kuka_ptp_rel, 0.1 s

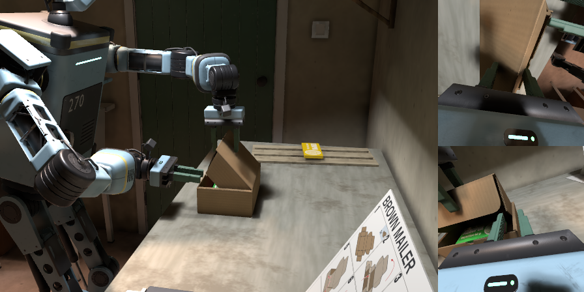R joints 66 36 -100 119 -38 -90 105, 475 -126 114, 100 -2 -9, -2 -100 -7, 28. L joints 101 3 -89 65 85 -90 -30, 537 -11 164, 3 2 -100, -100 3 -3, 52. Torso joints 491. Base. Camera 712 -1236 556, -15 94 -30, 99 16 0

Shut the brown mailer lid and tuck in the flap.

R: PTP_REL {A1 3.34, A2 7.10, A3 -1.16, A4 3.87, A5 2.99, A6 8.14, A7 -0.81}
L: PTP_REL {A1 -0.10, A2 1.59, A3 -0.95, A4 4.66, A5 -2.54, A6 1.77, A7 3.30}
L: GRIP(51.2)
